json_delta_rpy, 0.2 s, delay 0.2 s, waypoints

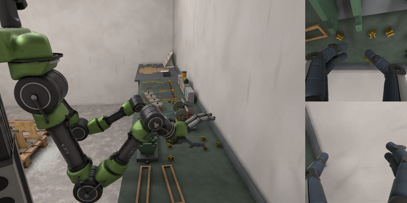R 592 -397 1210, 96 -24 -12, 7 -18 98, 117, tips 0 -67 146, 12 66 146, -12 67 146. L 646 24 1001, 33 -33 -89, 70 71 -1, 34, tips 0 26 145, 12 -25 146, -12 -25 146. Base. Camera 66 -910 1600, 47 81 -35, 86 -51 -2

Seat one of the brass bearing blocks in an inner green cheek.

{"right": {"position": {"x": 11.4, "y": -65.3, "z": 48.5}, "rotation": {"roll": -10.1, "pitch": -3.0, "yaw": -9.8}, "grip": 0.92, "thumb": {"thumb_x": 0.0, "thumb_y": -0.9, "thumb_z": -0.2}, "index": {"index_x": 0.0, "index_y": 0.2, "index_z": 0.5}, "middle": {"middle_x": 0.0, "middle_y": 0.1, "middle_z": -0.1}}, "left": {"position": {"x": 9.9, "y": -94.0, "z": -53.1}, "rotation": {"roll": 22.6, "pitch": 18.7, "yaw": -24.1}, "thumb": {"thumb_x": 0.0, "thumb_y": 0.1, "thumb_z": 0.0}, "index": {"index_x": 0.0, "index_y": -0.2, "index_z": -0.2}, "middle": {"middle_x": 0.0, "middle_y": -0.5, "middle_z": -0.1}}, "base": {"forward": 0.1, "left": 0.1, "turn_left": 0.0}}
